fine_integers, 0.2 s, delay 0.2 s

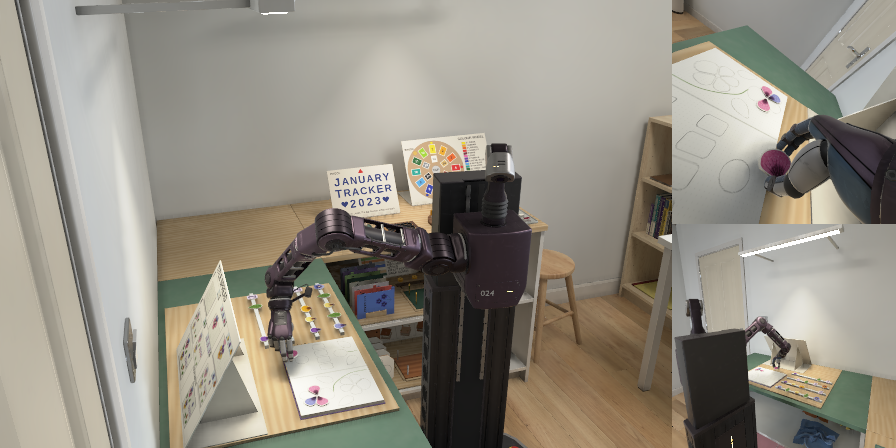R 120 -569 863, -2 5 -100, 100 -8 -2, 35, tips 13 15 105, 20 63 105, 5 63 105, -8 34 52, -18 34 48. Base. Camera 1522 -558 1819, -92 8 -39, 10 99 -3
11965,-56878,86270,-22776,-20930,-334,3508,1266,1540,10481,2014,6276,10504,527,6341,10517,-794,3418,5247,-1816,3353,4801,0,0,0

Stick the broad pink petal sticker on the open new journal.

18351,-52869,86085,-15353,-26724,14,2026,1263,1804,10447,2003,6270,10494,528,6104,10458,-800,3419,5309,-1800,3356,4799,13,-1,5
